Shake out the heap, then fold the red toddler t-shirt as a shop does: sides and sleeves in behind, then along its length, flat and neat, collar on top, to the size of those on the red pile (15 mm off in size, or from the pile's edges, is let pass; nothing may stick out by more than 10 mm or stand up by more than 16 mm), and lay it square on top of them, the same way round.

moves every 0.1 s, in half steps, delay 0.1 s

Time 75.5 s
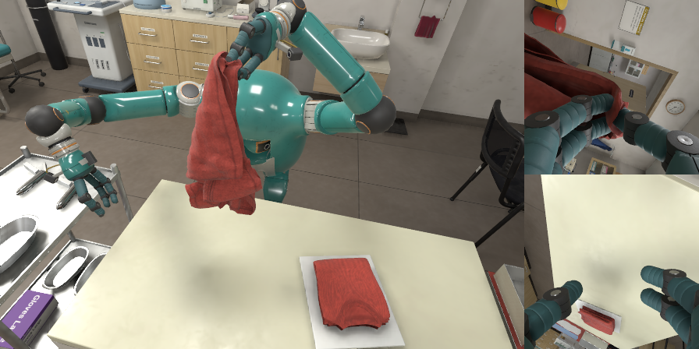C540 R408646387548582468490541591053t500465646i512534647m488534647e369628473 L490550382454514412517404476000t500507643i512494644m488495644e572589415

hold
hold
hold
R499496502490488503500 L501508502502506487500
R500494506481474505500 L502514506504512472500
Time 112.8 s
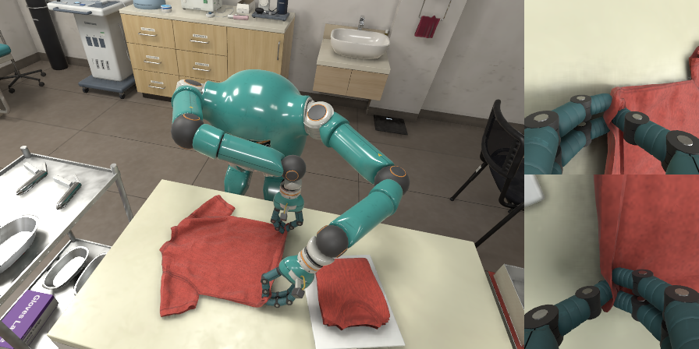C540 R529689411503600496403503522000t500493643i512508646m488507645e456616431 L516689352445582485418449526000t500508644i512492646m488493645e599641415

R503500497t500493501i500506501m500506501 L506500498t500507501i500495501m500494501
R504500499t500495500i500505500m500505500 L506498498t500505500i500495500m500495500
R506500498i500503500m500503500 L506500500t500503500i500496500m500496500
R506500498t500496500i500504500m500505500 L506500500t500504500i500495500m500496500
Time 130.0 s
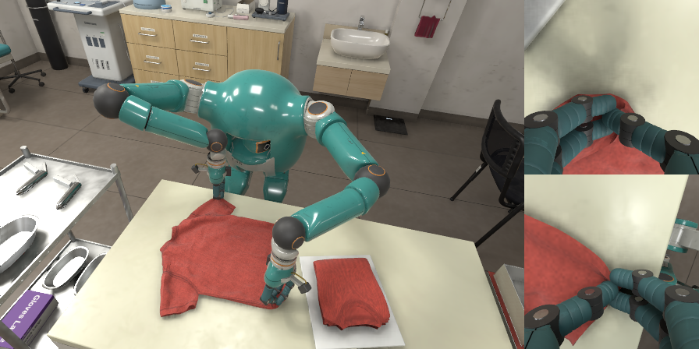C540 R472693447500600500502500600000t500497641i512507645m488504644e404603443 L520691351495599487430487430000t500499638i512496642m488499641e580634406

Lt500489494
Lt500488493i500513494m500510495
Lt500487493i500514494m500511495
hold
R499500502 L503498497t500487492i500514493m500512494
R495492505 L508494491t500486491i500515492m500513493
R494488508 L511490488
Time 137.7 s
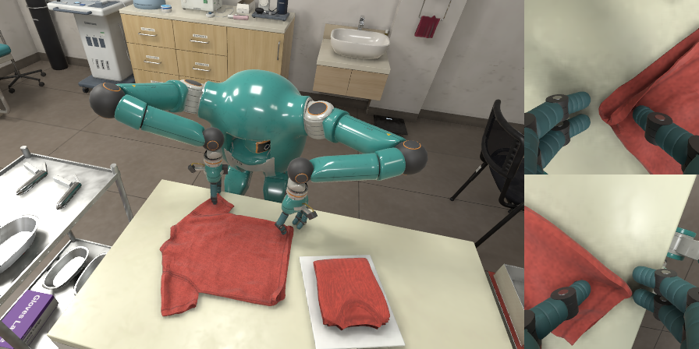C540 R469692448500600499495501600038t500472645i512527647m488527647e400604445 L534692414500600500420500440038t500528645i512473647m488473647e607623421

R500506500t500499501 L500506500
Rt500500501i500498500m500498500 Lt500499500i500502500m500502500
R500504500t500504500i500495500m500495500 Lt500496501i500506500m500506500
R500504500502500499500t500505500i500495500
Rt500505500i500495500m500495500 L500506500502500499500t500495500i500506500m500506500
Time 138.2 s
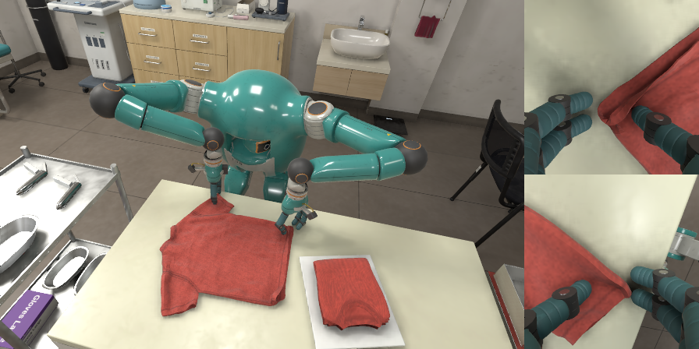C540 R469692447500600499495501600034t500474645i512524647m488525647e400604445 L533692414500600499420499440033t500526646i512476647m488476647e607623421

Rt500505500i500496500m500496500 Lt500498499i500502499m500502499
Rt500507498i500494498m500494498 L502506501t500492497i500506498m500506498
R499506502t500517494i500486496m500486496 Lt500499500i500501500m500501500
Rt500522491i500483494m500483494 L502504501t500494499i500505499m500505499
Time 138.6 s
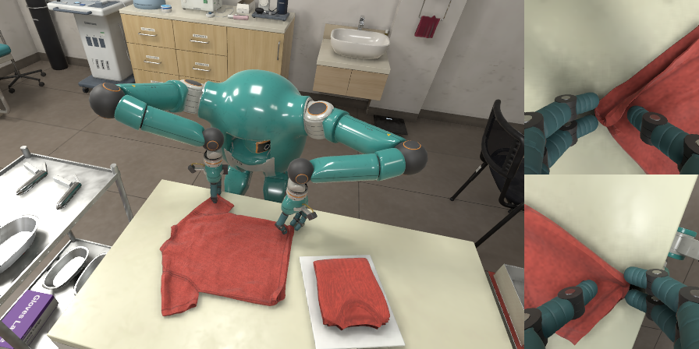C540 R469692447500600499495501600021t500480644i512518646m488518646e400604445 L533693414499600500420499440023t500521644i512482646m488481646e607623421

Rt500514495i500489497m500489497 Lt500489497i500509498m500509498
Rt500503500i500497500m500497500 Lt500485495i500511496m500512496
R502502499t500497503i500500502m500500502 L502504499t500490497i500508498m500508498
R500504500t500496504i500502502m500501502 L500504500t500498500i500503500m500503500
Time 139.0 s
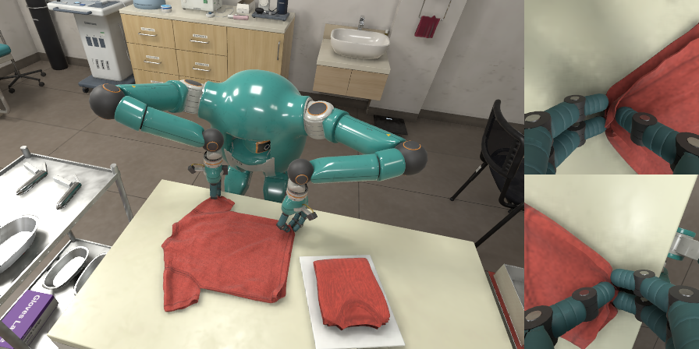C540 R469693448500600500495500600000t500494640i512507643m488508643e400604445 L534693414500600500420500440002t500510641i512490643m488490644e607624421

R500504500t500495503m500502501 Lt500503503i500499502m500499502
R500506500t500495503m500502502 L500504500t500505503i500498502m500498502
L500506500t500505503i500498502
Rt500494503i500503502m500503502
R499504498 L500506500
hold
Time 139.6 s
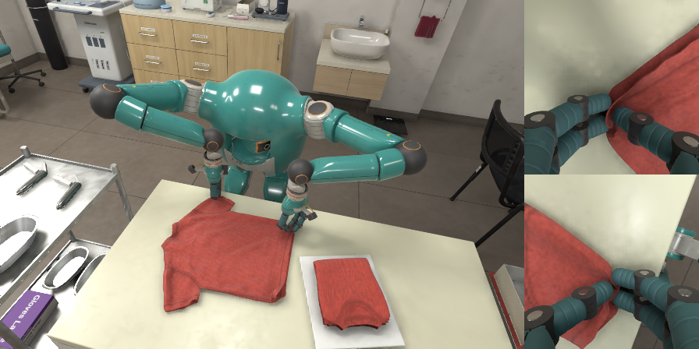C540 R469693448500600500495500600000t500492642i512508645m488508645e400604445 L534693414500600500420500440001t500509642i512491645m488491645e607624421

Rt500495503m500502501 L500504500t500504502i500499501
Rt500499503i500498501m500498501 Lt500496499i500505498m500505498
Lt500487494i500512495m500513495
R500504500t500500502i500497501m500497501 Lt500479488i500518491m500519491
Rt500501502i500496501m500496501 L500504500
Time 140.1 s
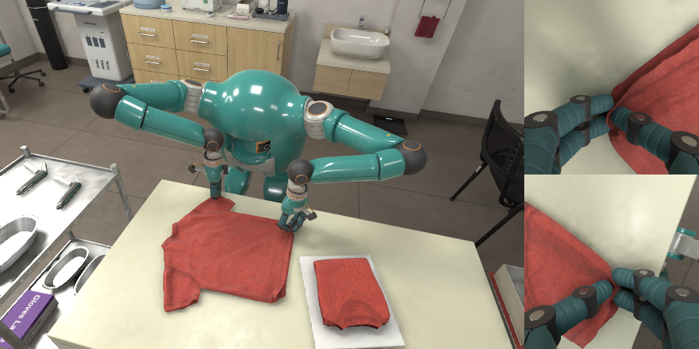C540 R469692448500600500495500600000t500492644i512508646m488508646e400604445 L534693414500600500420500440000t500507641i512495644m488494644e607624421

Rt500502501i500495500m500495500 L500504500t500481490i500513493m500517492
R498506501t500503501i500494500m500494500 Lt500482490
R498506501t500501500i500497499m500497499
Rt500512494i500488494m500488494 L502506499i500512494
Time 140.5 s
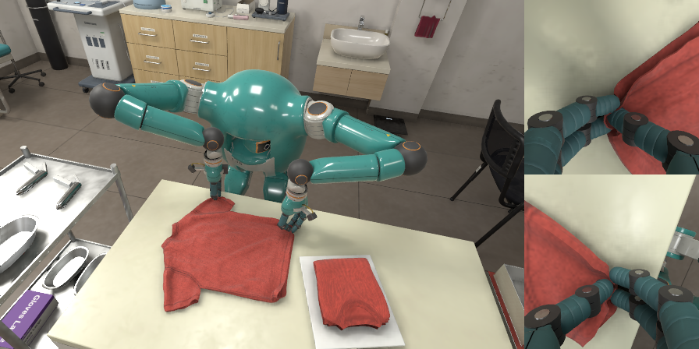C540 R469692448500600500495500600000t500493646i512506648m488506648e400604445 L534693414500600500420500440000t500505641i512499642m488494644e607624421

R500506500t500523487i500479489m500480489
R500504500t500528482i500474486m500476486
L502504499t500482489m500518491
hold
Ri500476486
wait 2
Rt500525484i500477487m500479488
Rt500514491i500489492m500490493
Rt500495499i500506498m500508499
Rt500484501i500516499m500517500
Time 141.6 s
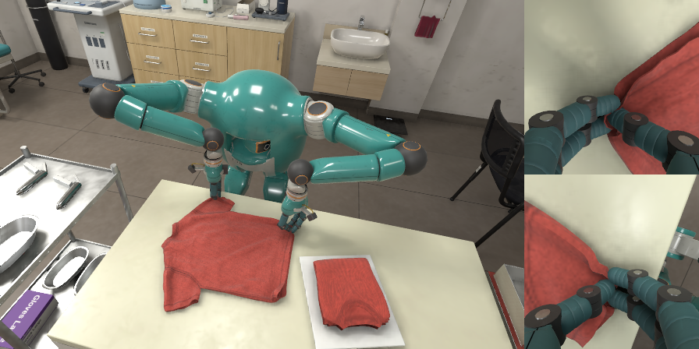C540 R469692448500600500495500600000t500494644i512505647m488503646e400604445 L534693414500600500420500440000t500505641i512499643m488494644e607624421

R500502500t500481502i500517500m500519501
Rt500482502i500513501m500513501
Rt500486502i500505501m500505501
Rt500490502
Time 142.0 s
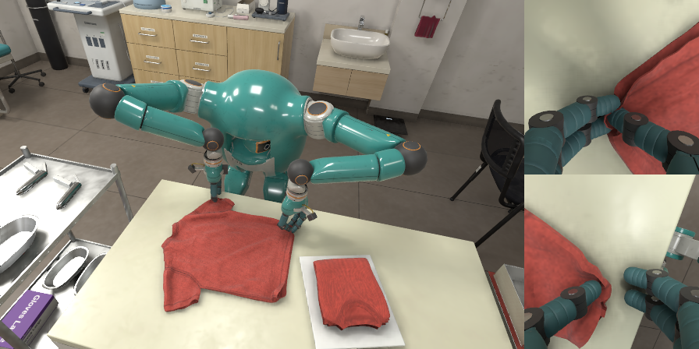C540 R469692448500600500495500600024t500480644i512521646m488521646e400604445 L534693414500600500420500440000t500505641i512499643m488494644e607624421

hold
hold
Rt500497502
R499496498500504500500t500493501i500504500m500504500
R500480494500516500500
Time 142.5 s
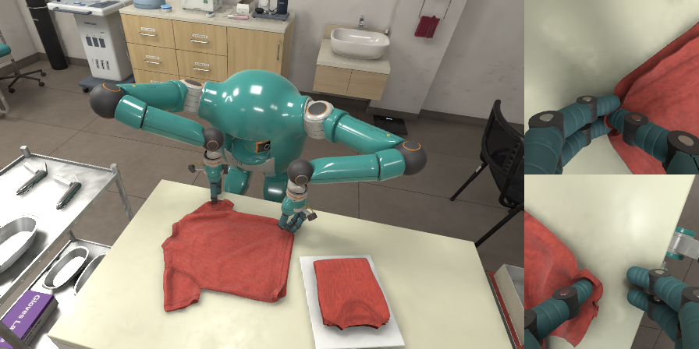C540 R469692448500600500495500600031t500474645i512522647m488522647e400604445 L534693414500600500420500440000t500505641i512499643m488494644e607624421

R502470491502526499500t500493500i500506500m500506500
R504472491502530499500t500501500
R506480490500532500500
R505488488501532502500
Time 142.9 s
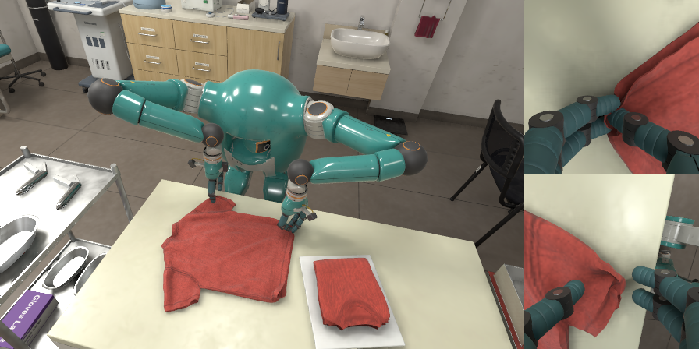C540 R470687446500600500511500599044t500467646i512527647m488527647e399601446 L534693414500600500420500440000t500505641i512499643m488494644e607624421

R506492490501530502500i500501500
R506492490500530500500t500501499e509486502
R506494490499532498500t500500499i500501500m500501500
R506496490500532500500
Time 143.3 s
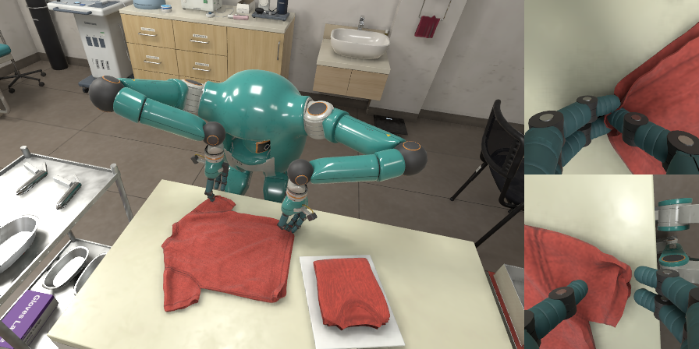C540 R471685444500600500535500594042t500470646i512529647m488528647e401599447 L534693414500600500420500440000t500505641i512499643m488494644e607624421

R506496490500530500500i500501500m500501500
R507498490500530500500
R508500491500526500500
R505500495500516500500
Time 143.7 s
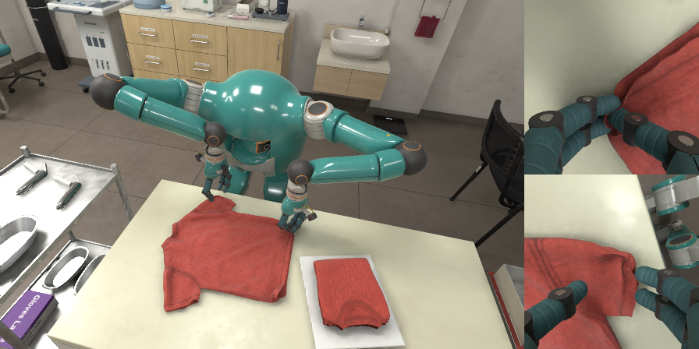C540 R472684442500600500556500583043t500469645i512529647m488529647e402598446 L534693414500600500420500440000t500505641i512499643m488494644e607624421

hold
hold
R505510505500496500500
R510522507500494500500
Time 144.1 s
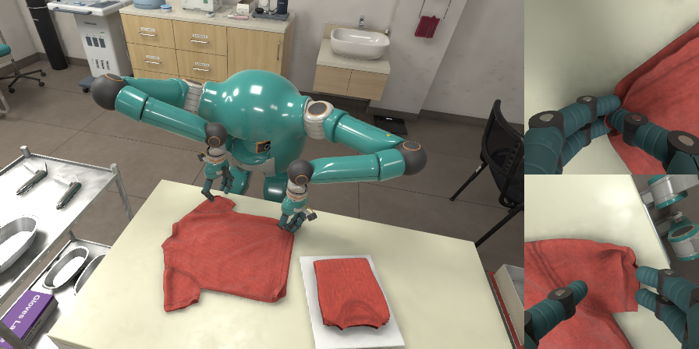C540 R473684441500600500562500579043t500469645i512529647m488529647e403598446 L534693414500600500420500440000t500505641i512499643m488494644e607624421

R513526509500494500500
R512524507500496500500
R507514504
hold
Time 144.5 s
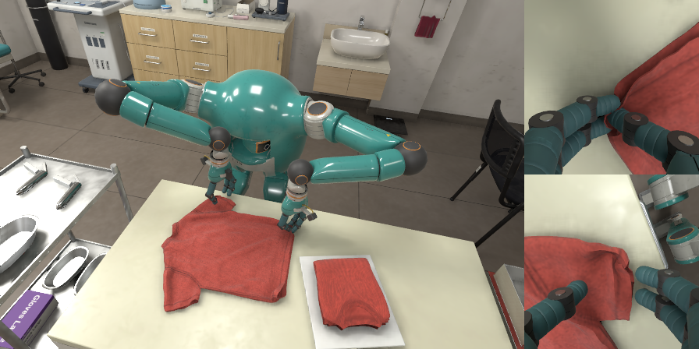C540 R475689443500600500559500581043t500469645i512529647m488529647e406601443 L534693414500600500420500440000t500505641i512499643m488494644e607624421

hold
hold
R500504500
R499508498
R499510498
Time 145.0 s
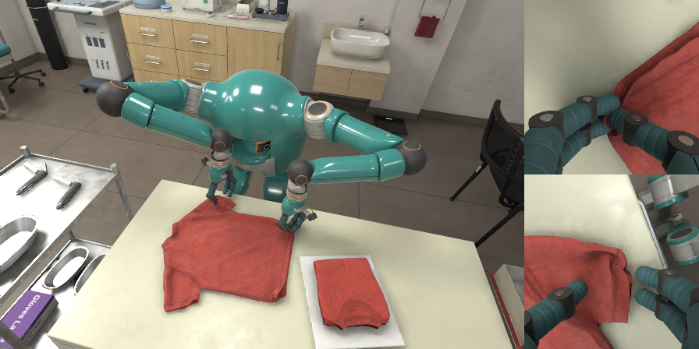C540 R475689443500600500559500581043t500469645i512529647m488529647e406601442 L534693414500600500420500440000t500505641i512499643m488494644e607624421

R500510500
R500512500
R500512500
R499510498
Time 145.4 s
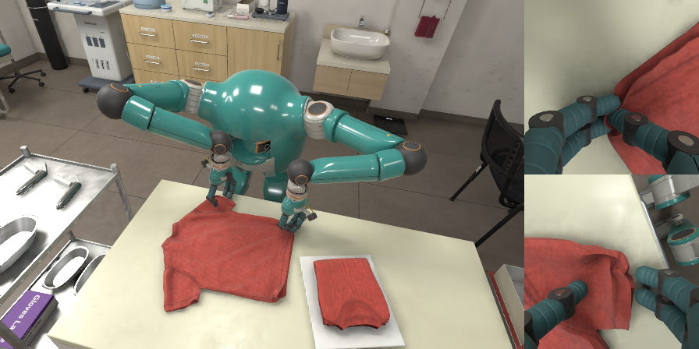C540 R475692443500600500559500581043t500469645i512529647m488529647e407603442 L534693414500600500420500440000t500505641i512499643m488494644e607624421

R500500500 L500500500
Rm500501500
Rt500499501
hold
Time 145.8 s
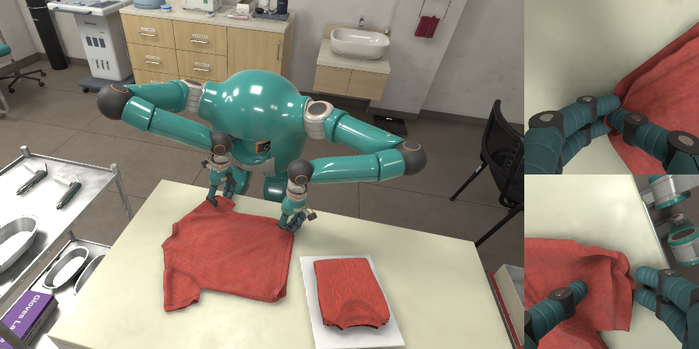C540 R475692443500600500559500581043t500470645i512530647m488530647e407603441 L534693414500600500420500440000t500505641i512499643m488494644e607624421

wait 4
R500504500
Rt500499500
R499504498t500501500i500499500m500499500
Rt500505499i500497499m500496499
R499504496t500503500i500496500m500496500
R497504497t500505499i500496499m500496499
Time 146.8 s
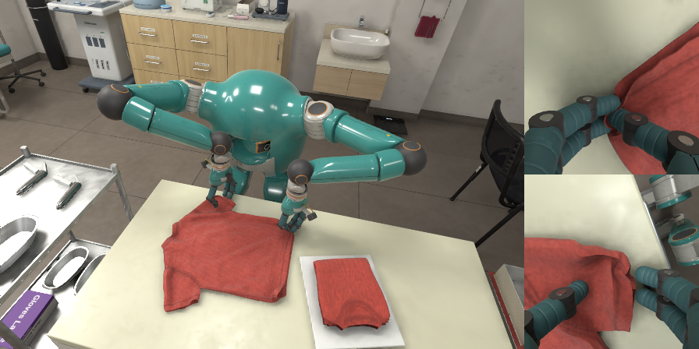C540 R475692443500600500559500581041t500471645i512529647m488529647e407603441 L534693414500600500420500440000t500505641i512499643m488494644e607624421

R497504497t500513497i500489498m500490498
R497504497t500523492i500482495m500483495
R497504497t500525490i500480494m500480494
R497502497t500517493i500485495m500485495
